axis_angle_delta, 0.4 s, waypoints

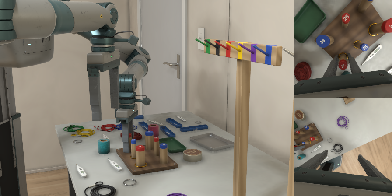R 468 -233 1061, 0 0 -100, 0 -100 0, 128. L 402 142 809, 0 0 -100, 0 -100 0, 39. Base. Camera 851 -1173 1317, -26 94 -22, 96 26 -2

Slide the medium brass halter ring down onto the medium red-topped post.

right position: 0.0 0.0 0.0
left position: 0.0 0.0 -0.1; rotation: 0.87 -0.26 0.42 0.2; gripper: 5.3
base: 0.0 0.0 0.0
